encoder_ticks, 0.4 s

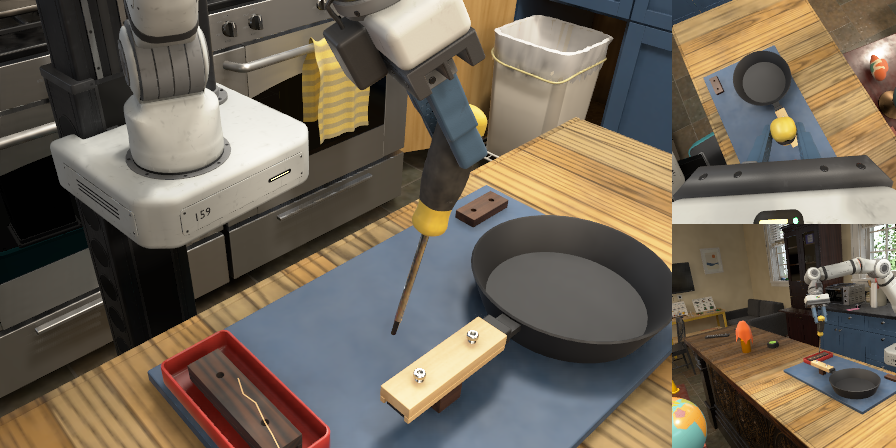R joints 23 27 67 28 81 -89, 660 -139 283, 25 39 -88, 88 -46 4, 33. Torso joints 487. Camera 896 -503 508, -57 59 -58, 72 70 0
2305,2360,2816,2363,2972,1036,33,487

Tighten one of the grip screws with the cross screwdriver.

2376,2409,2803,2513,2985,985,0,487
